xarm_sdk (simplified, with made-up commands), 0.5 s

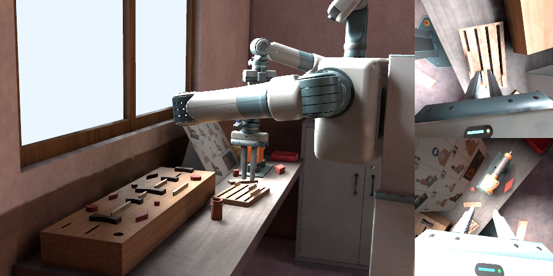R 547 -390 288, 0 1 -100, -75 -66 0, 56. L 453 -135 74, 0 1 -100, 100 9 0, 21. Base. Camera -373 1515 528, 51 -84 -17, -85 -52 2
right.set_servo_cartesian([546.7, -390.4, 288.4, -179.8, 0.4, -48.8])
right.set_gripper_position(370)
left.set_servo_cartesian([453.3, -135.4, 73.9, -179.9, -0.4, 95.0])
left.set_gripper_position(137)
base.move(0.0, 0.0, 0.0)

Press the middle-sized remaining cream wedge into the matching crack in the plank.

right.set_servo_cartesian([543.5, -423.9, 288.8, -179.9, -0.1, -47.3])
left.set_servo_cartesian([449.4, -170.9, 65.8, -180.2, 0.1, 95.0])
base.move(0.0, 0.1, 0.0)
